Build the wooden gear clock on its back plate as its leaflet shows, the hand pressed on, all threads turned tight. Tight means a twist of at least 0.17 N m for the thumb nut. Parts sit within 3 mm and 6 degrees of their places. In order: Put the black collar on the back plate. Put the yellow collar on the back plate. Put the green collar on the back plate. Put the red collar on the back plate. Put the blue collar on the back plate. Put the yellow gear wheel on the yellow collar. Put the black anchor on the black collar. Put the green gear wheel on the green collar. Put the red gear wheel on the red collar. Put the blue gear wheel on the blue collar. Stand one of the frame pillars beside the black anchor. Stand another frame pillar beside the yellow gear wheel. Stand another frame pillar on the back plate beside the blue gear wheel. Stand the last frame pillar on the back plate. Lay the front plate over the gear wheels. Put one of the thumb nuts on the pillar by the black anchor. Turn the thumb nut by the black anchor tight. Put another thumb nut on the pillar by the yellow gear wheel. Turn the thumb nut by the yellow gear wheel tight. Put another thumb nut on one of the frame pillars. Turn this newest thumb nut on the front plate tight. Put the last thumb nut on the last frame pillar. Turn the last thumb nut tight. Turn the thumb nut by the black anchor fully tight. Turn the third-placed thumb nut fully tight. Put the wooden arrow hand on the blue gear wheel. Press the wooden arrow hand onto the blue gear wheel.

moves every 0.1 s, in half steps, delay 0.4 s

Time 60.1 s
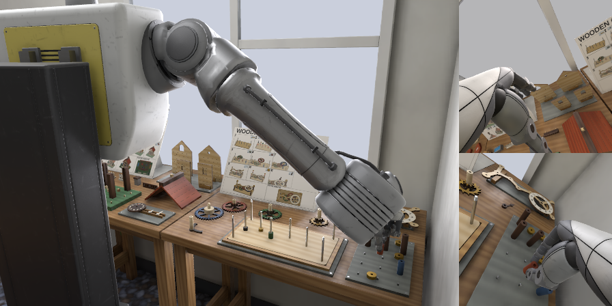C517 R601636466500600500564500577002t516538634i518564635m507548571r489545561e546560371 L427561593500600500467500406104t509510633i525388635m506387635r489387631e331493550

R496448500
R485426506500498500500
R468422516
R435444536500494500500
R408476554500492500500
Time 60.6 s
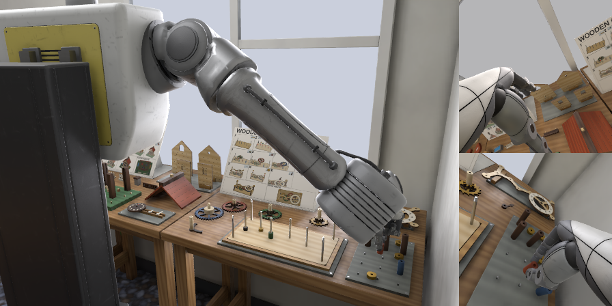C517 R601632466500600500564500577002t516538634i518564635m507548569r489546561e547557370 L427561593500600500467500406104t509510633i525388635m506387635r489387631e331493550

R392494564501490502500
R391498565501490502500
R390498563500490500500
R390498563500490500500
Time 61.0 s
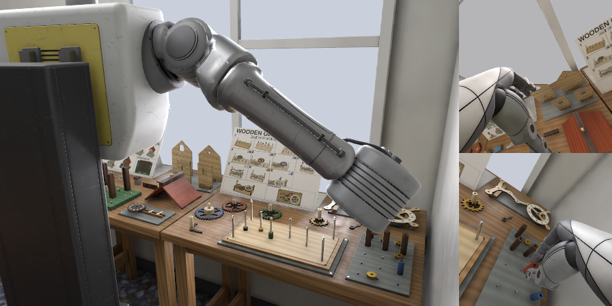C517 R590621472500600500561500579002t516538634i518564635m507548569r489546561e547556369 L427561592500600500467500406104t509510633i525388635m506387635r489387631e331493550

R390498563501490502500e484548550
R391498561501490502500e484546554
R402498556500490500500e484544554
R418502547500492500500
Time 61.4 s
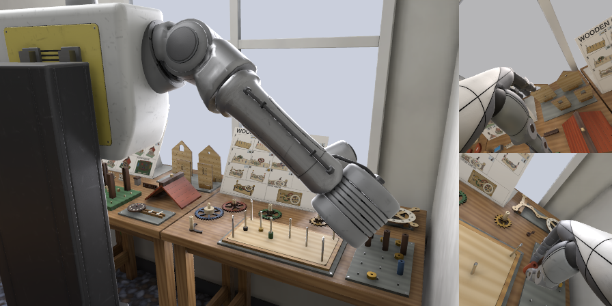C517 R570621484500600500556500583002t516538634i518564635m507548569r489546561e543567376 L427561593500600500467500406104t509510633i525388635m506387635r489387631e331493550

R440512534501494502500
R465520519501496502500
R483516507
hold
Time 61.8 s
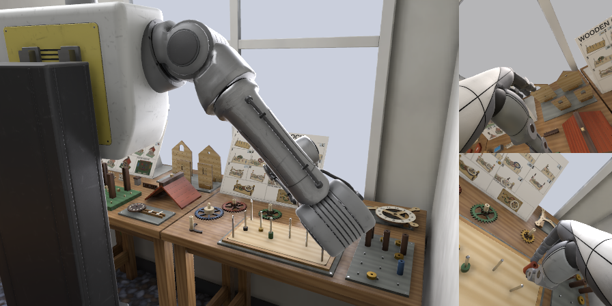C517 R550621496501600500551500586002t516538634i518564635m507548569r489546561e539576387 L427561593500600500467500406104t509510633i525388635m506387635r489387631e331493550

hold
hold
hold
hold
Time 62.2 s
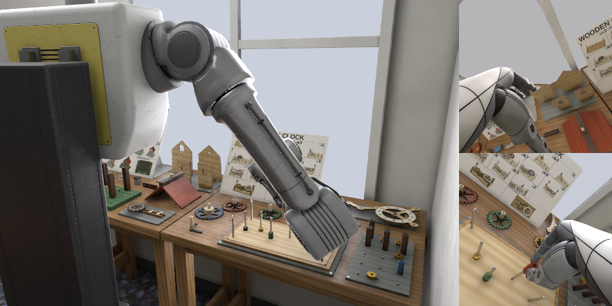C517 R543624500500600500549500587002t516538634i518564635m507548569r489546561e536579389 L427561593500600500467500406104t509510633i525388635m506387635r489387631e331493550

hold
R501500497
hold
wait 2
R500500500
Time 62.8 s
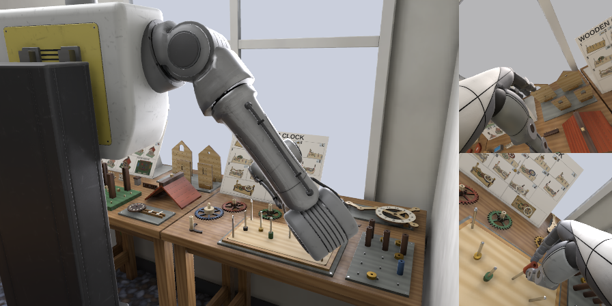C517 R543624500500600500549500587002t516538634i518564635m507548569r489546561e536579389 L427561593500600500467500406104t509510633i525388635m506387635r489387631e331493550

R500504500
R500504500
R500506500t503510497i501491497m500501499r500501500
R497506499
R497508499
R499506498
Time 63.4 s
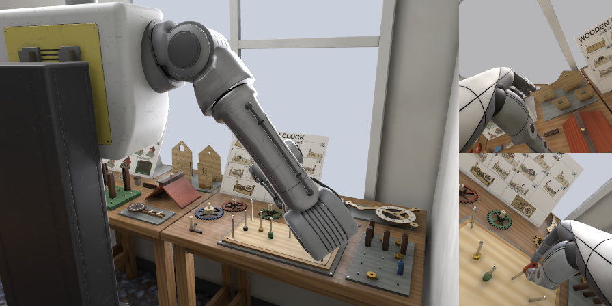C517 R544625500500600500549500587002t516538634i518564635m507548569r489546561e536579389 L427561593500600500467500406104t509510633i525388635m507387635r489387631e331493550

Rt503510497
Rt503510497
Rt503510497
R499500498t503510497
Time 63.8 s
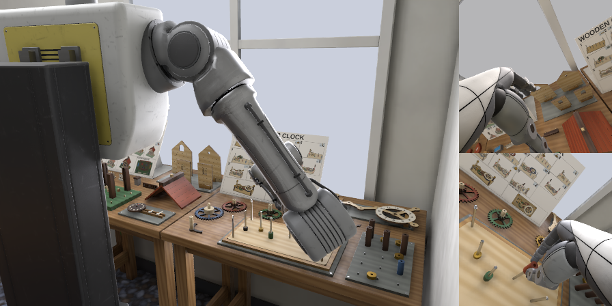C517 R543627500500600500549500587002t516538634i517564635m507549568r489547561e535580389 L427561593500600500467500406104t509510633i525388635m506387635r489387631e331493550

R497504499t504510497
R497512499t504510497
R499524498t504510497
R499536498t504510497
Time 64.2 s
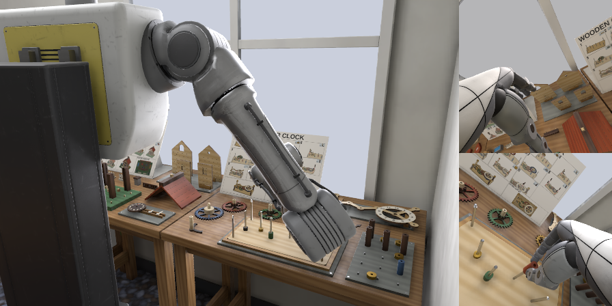C517 R544627500500600500549500587002t516538634i517564635m507549568r489547561e535580389 L427561593500600500467500406104t509510633i525388635m506387635r489387631e331493550

R499550498t504510497
R500560500t504511497
R500554500t504511497
R500538500t504511497
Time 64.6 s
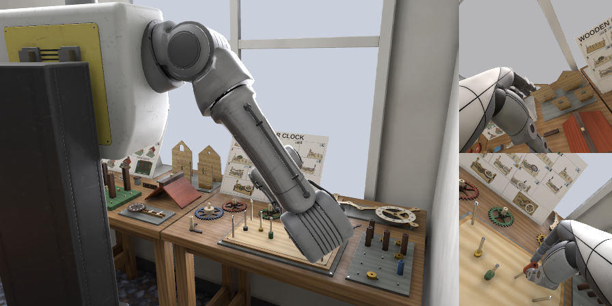C517 R543631500500600500549500587002t516537634i517564635m507549568r489547561e533581389 L427561593500600500467500406104t509510633i525388635m506387635r489387631e331493550

R499520498t504512497
Rt504511497
Rt504510497i500494498
Rt504508498i500495499
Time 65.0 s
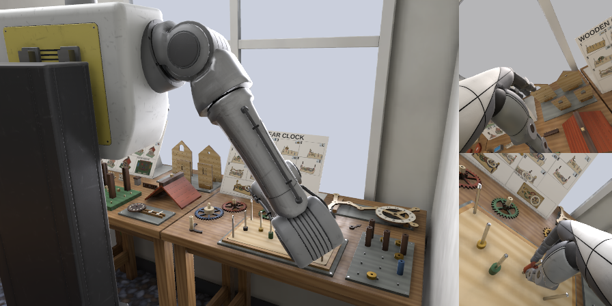C517 R543643500500600500549500587003t516537634i517563635m507549567r489547561e529584390 L427561593500600500467500406104t509510633i525388635m506387635r489387631e331493550

Rt503506498i500496499
Rt501502500i500498500
Rt500499500i501500500
hold
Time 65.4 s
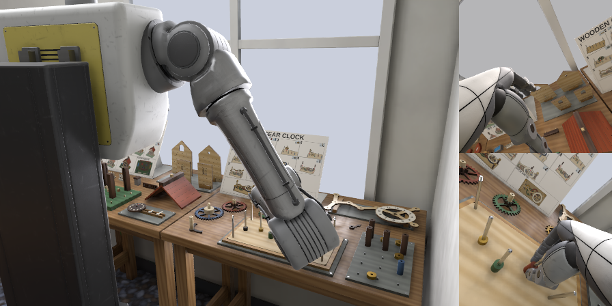C517 R543644500500600500549500587003t516537634i517564635m507549568r489547561e529584390 L427561593500600500467500406104t509510633i525388635m506387635r489387631e331493550

Rt500499500i500501500
hold
Rt499497500i499503500
Rt499492500i500507500m500499503r500499503
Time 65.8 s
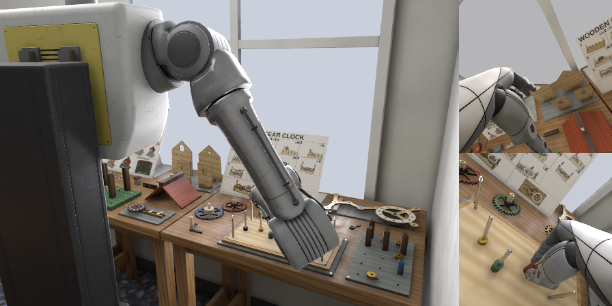C517 R543644500500600500549500587005t516536634i517565635m507549568r489547561e529584390 L427561593500600500467500406104t509510633i525388635m506387635r489387631e331493550

Ri500507500m500499505r500498506
Rt499495500i499505500m500498511r500497507
Rm500499508r500498507
Ri499501500m500500507r500499505
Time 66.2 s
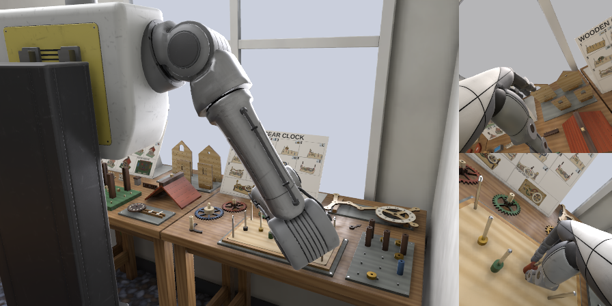C517 R543644500500600500549500587012t515531634i517569635m507548569r489546562e529584390 L427561593500600500467500406104t509510633i525388635m507387635r489387631e331493550

R497494499m499501508
R499474498m499501508
R499450498m499501507e524486501
R500424500m500500502e535478501
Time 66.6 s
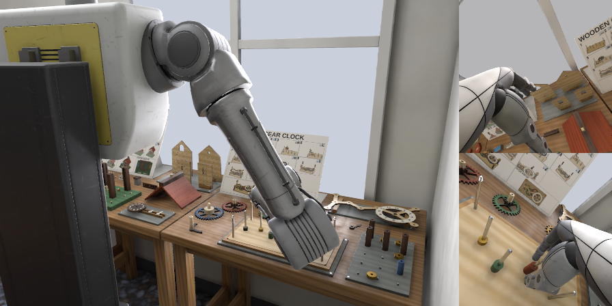C517 R543644500500600500549500587016t515527634i516573635m507547579r489543570e529584390 L427561593500600500467500406104t509510633i525388635m506387635r489387631e331493550

R505412496m500501497e539474499
R533422475500504500500m500501496e541464483
R563448454500506500500m500500496
R587474438500510500500
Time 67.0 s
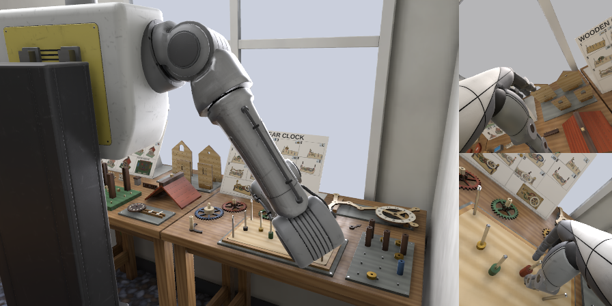C517 R543635500500600500549500587017t515527634i516574636m506548586r489543571e532582389 L427561593500600500467500406104t509510633i525388635m506387635r489387631e331493550

R596492430500510500500
R601498425500512500500m500499499
R602498427499512498500m500499499
R602498427499512498500
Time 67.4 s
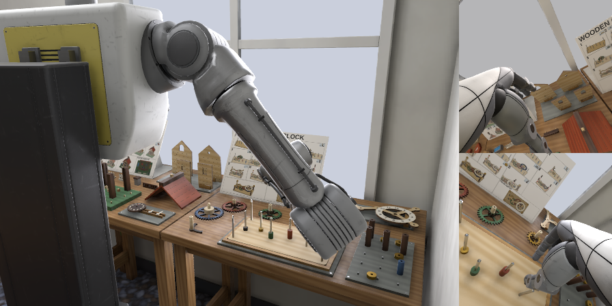C517 R554623493500600500552500585017t515527634i516573635m506548582r489543571e540573382 L427561593500600500467500406104t509510633i525388635m506387635r489387631e331493550

R601498430499512498500
R600498428500512500500
R600500428500512500500
R600500428499512498500e520452481
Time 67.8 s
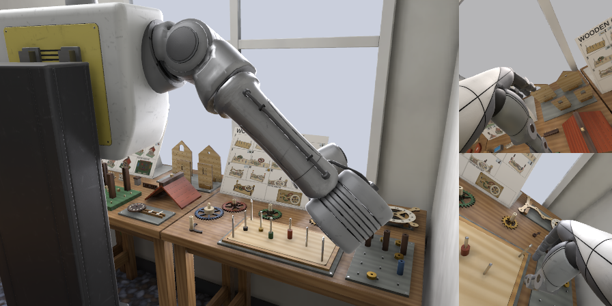C517 R576623478500600500559500581016t515527634i516573635m506547581r489543571e543562371 L427561593500600500467500406104t509510633i525388635m506387635r489387631e331493550

R597500431499512498500
R583510439499512498500
R564524452499514498500
R535536470499514498500
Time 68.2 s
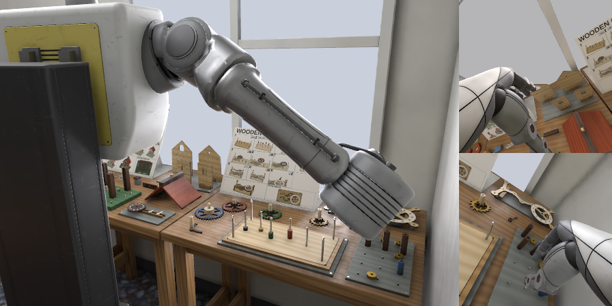C517 R597623464499600500565500576016t515527634i516573635m507547581r489543571e547552365 L427561593500600500467500406104t509510633i525388635m506387635r489387631e331493550

R512538488499512498500
R499526498
hold
hold
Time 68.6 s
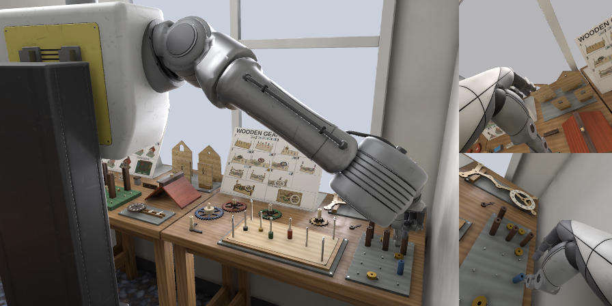C517 R611629454499600500573500569016t515527634i516573635m507547581r489543571e548551365 L427561593500600500467500406104t509510633i525388635m506387635r489387631e331493550

hold
hold
hold
R496496500
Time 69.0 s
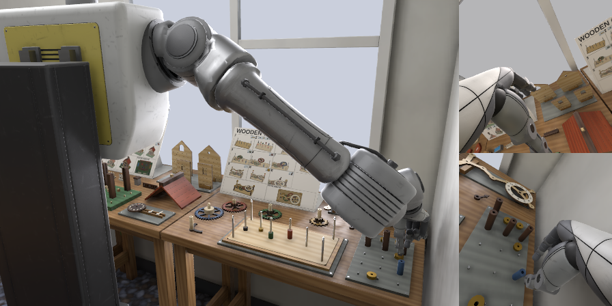C517 R611632454500600500574500567016t515527634i516573635m507547581r489543571e546554367 L427561593500600500467500406104t509510633i525388635m506387635r489387631e331493550

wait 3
R497518499t500502500i500499500
R497538499t501506499i501495499m500500499
R498546501t500502500i500499500
R498538501t500503499i500498499
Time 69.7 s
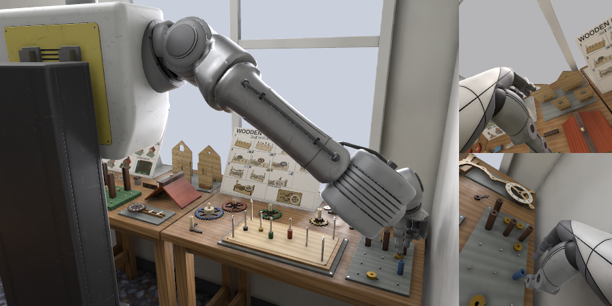C517 R611631454500600500574500567016t515527634i516573635m507547581r489543571e546554366 L427561593500600500467500406104t509510633i525388635m506387635r489387631e331493550

R497530499500502500500t500505499i500495499m500500498r500500499
R497522499t499500500i499500500m500500501r500500501
R497512499t500503500i500497500m500500499r500500499
Rt499497501i499503501m500500502r500500501
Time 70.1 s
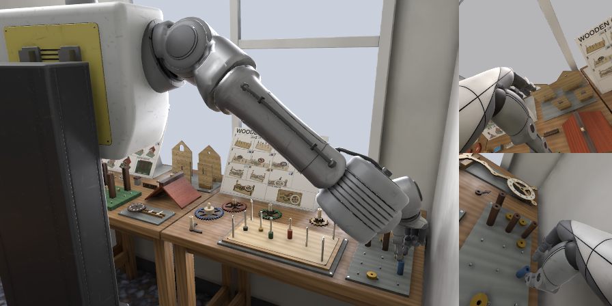C517 R611640454500600500574500567012t515531634i517571635m507547580r489543571e544560370 L427561593500600500467500406104t509510633i525388635m506387635r489387631e331493550

Rm500500501
hold
hold
R499498498
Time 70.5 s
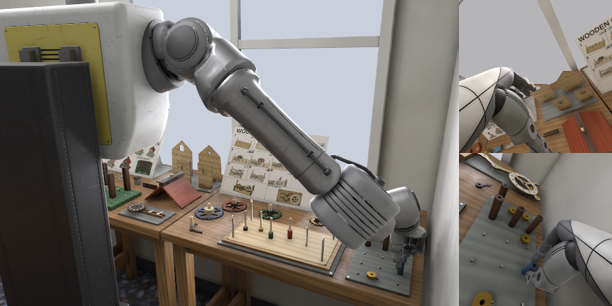C517 R611643454500600500574500567008t516533634i517569635m507547579r489543571e543562371 L427561593500600500467500406104t509510633i525388635m506387635r489387631e331493550

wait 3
Rt501504500i501496500
Rt501506500i501495500
Ri500495500
Rt501505500i500495500
Rt501505500i500495500
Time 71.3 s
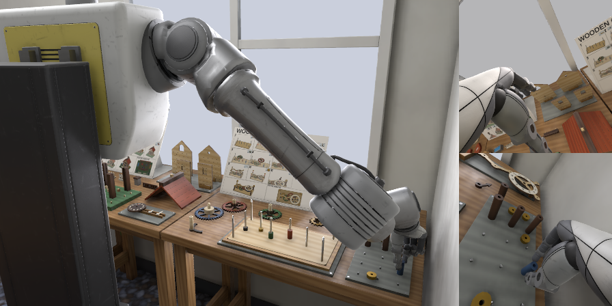C517 R611643454500600500574500567011t515531634i516570636m507547580r489543571e543562371 L427561593500600500467500406104t509510633i525388635m506387635r489387631e331493550

Rt500501500i500498500
Rt500505498i501495498m500500499r500500499
Rt501509496i502491496m500500497r500500497
Rt501512496i502489496m500500496
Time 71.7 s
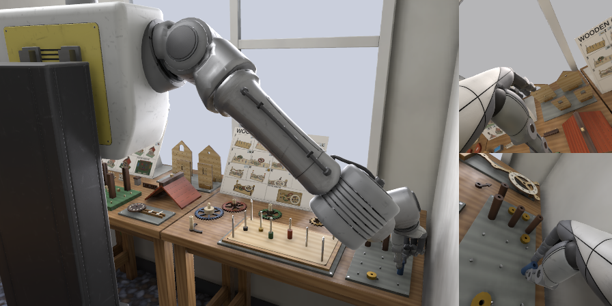C517 R611643454500600500574500567003t516537635i517565636m507547580r489543571e543562371 L427561593500600500467500406104t509510633i525388635m506387635r489387631e331493550

Rt501511497r500500497
R497492499t501511497m500500497r500500497
R497486499t501511497m500500497r500500497
R497476499t501511497m500500497r500500497
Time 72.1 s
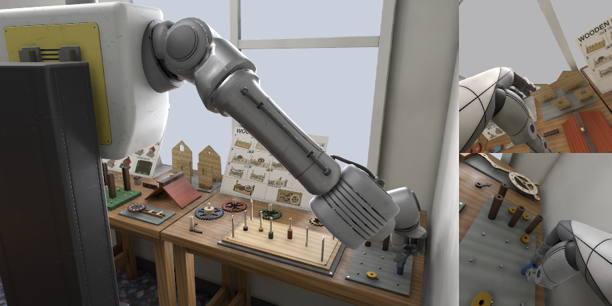C517 R611643454500600500574500567001t516538634i517564635m507547578r489543569e543562371 L427561593500600500467500406104t509510633i525388635m506387635r489387631e331493550

R497466499t501510497m500500497r500501497
R497460499
R497464499t501510497m500500497r500501497
R499474498
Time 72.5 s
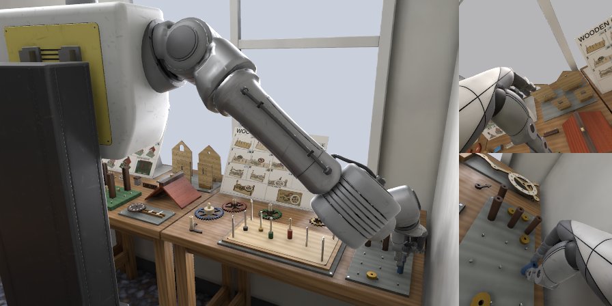C517 R611641454500600500575500567001t516538634i517564635m507547574r489543565e544561370 L427561593500600500467500406104t509510633i525388635m506387635r489387631e331493550

Rt501510497m500500497r500501498
R497494499
Rt501510497m500501498r500501499
hold
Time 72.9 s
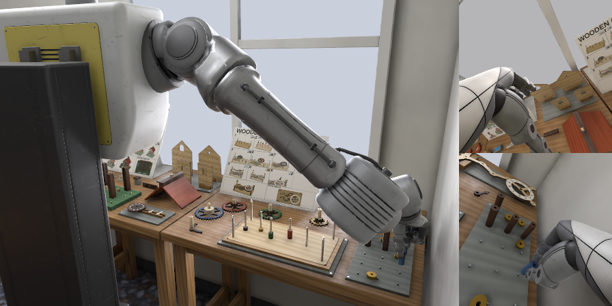C517 R611635454500600500574500567001t516538634i517564635m507547571r489545562e545557368 L427561593500600500467500406104t509510633i525388635m506387635r489387631e331493550

R499484498
R499462498
R491436504
R478420509500498500500
R454430524500496500500
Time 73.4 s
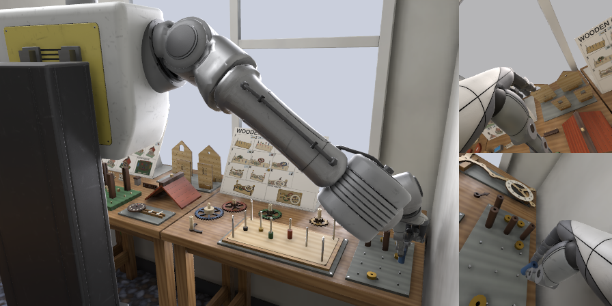C517 R611634454500600500575500567002t516538634i517564635m507548569r489546561e545556367 L427561593500600500467500406104t509510633i525388635m506387635r489387631e331493550

R421462544500494500500
R398488558500492500500e487532510
R390496563500490500500e485540517
R388498564501490502500e484544524
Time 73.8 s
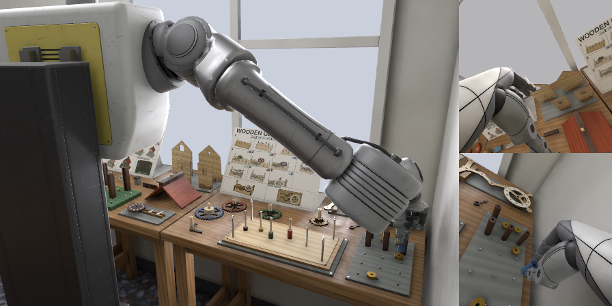C517 R607620456500600500574500568002t516538634i517564635m507548569r489546561e547549363 L427561593500600500467500406104t509510633i525388635m506387635r489387631e331493550

R388500564501492502500e483550531
R390500563501492502500e485550537
R391498561500490500500
R398498558500490500500
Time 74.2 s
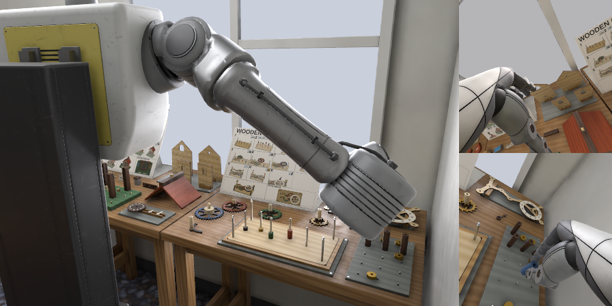C517 R589618467501600500570500571002t516538634i517564635m507548569r489546561e543557366 L427561593500600500467500406104t509510633i525388635m506387635r489387631e331493550

R409500551501492502500
R432510539501494502500
R459524521
R482528508
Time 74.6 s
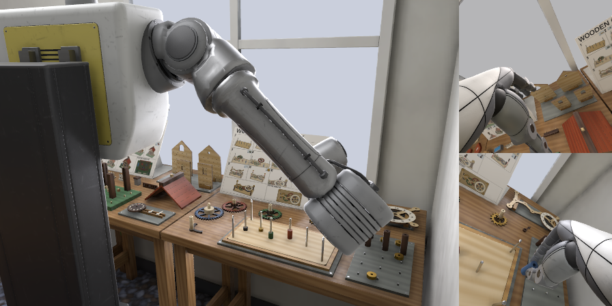C517 R564619481501600500565500576002t516538634i517564635m507548569r489546561e539568373 L427561593500600500467500406104t509510633i525388635m507387635r489387631e331493550

R494516500
R499504498
hold
hold
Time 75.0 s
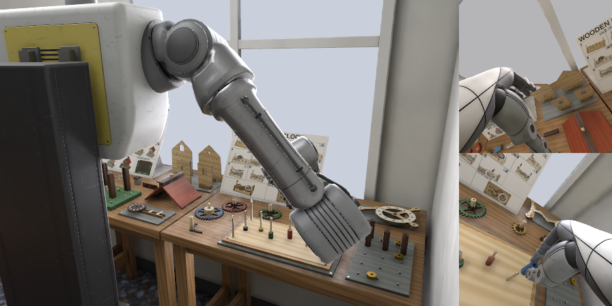C517 R554622487500600500563500578002t516538634i517564635m507548569r489546561e535574379 L427561593500600500467500406104t509510633i525388635m506387635r489387631e331493550

hold
R499502498
R499506498
R498506496
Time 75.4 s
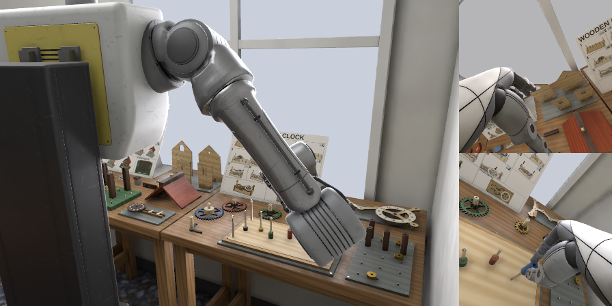C517 R554623487500600500563500578002t516538634i517564635m507548569r489546561e535574379 L427561593500600500467500406104t509510633i525388635m507387635r489387631e331493550

R498504496
R499506498
R497510499
hold
R499502498
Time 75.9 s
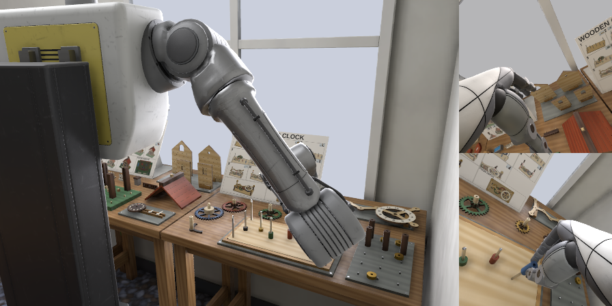C517 R554625487500600500563500578002t516538634i517564635m507548569r489546561e535575378 L427561593500600500467500406104t509510633i525388635m506387635r489387631e331493550

hold
hold
R499504498
R499512498
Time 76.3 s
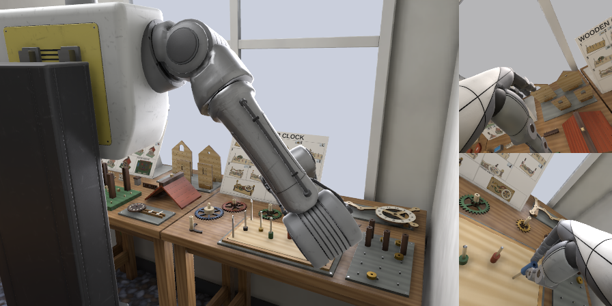C517 R554626487500600500563500578002t516538634i517564635m507548569r489546561e534575379 L427561593500600500467500406104t509510633i525388635m506387635r489387631e331493550

R499522498
R497530499
R499544498e489512505
R499552498
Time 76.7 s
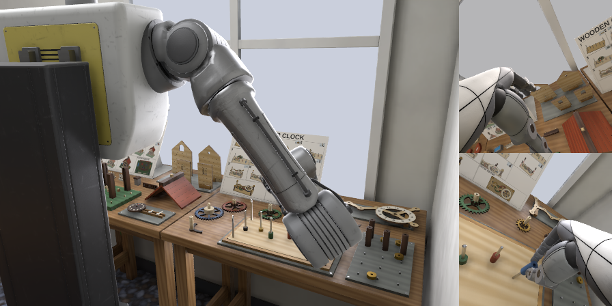C517 R554627487500600500563500578002t516538634i517564635m507548569r489546561e533576379 L427561593500600500467500406104t509510633i525388635m506387635r489387631e331493550

R499548498
R499536498
R499520498
hold
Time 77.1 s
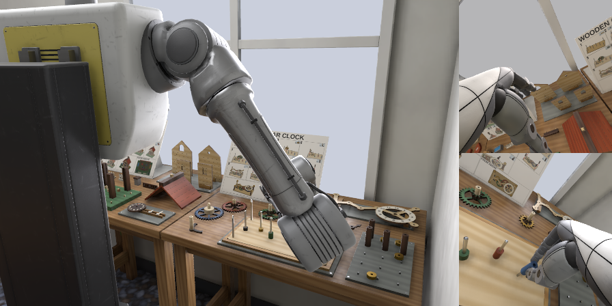C517 R554637487500600500563500578002t516538634i517564635m507548569r489546561e531578379 L427561593500600500467500406104t509510633i525388635m506387635r489387631e331493550

hold
hold
hold
hold
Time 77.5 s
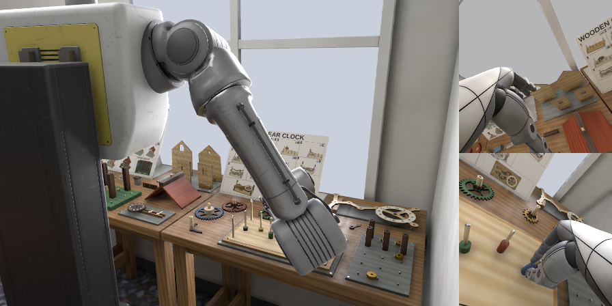C517 R554641487500600500563500578002t516538634i517564635m507548569r489546561e529580380 L427561593500600500467500406104t509510633i525388635m506387635r489387631e331493550

R501498497
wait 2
Rt502508498i501493498m500500499r500501500
Rt500503499i500497499r500501500
Rt500499500i500501500m500500501r500499500
Rm500500501r500499500
Rt500499500i500501500
Ri500501500
Rt500497500i500503500
Rt499493500i499507500m500500502r500499503
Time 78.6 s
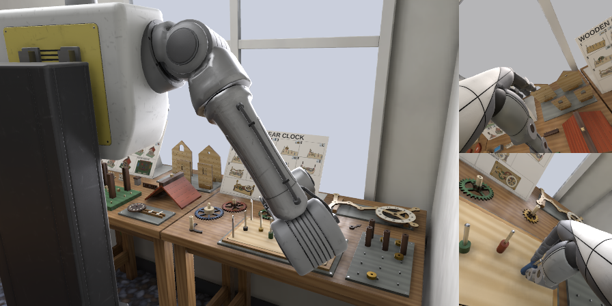C517 R554641487500600500563500578004t516536634i517565635m507548569r489546561e529580380 L427561593500600500467500406104t509510633i525388635m506387635r489387631e331493550

Rm500501504r500499506
Rm500499507r500498507
Rm500500505r500499506
Rt500499500r500499505
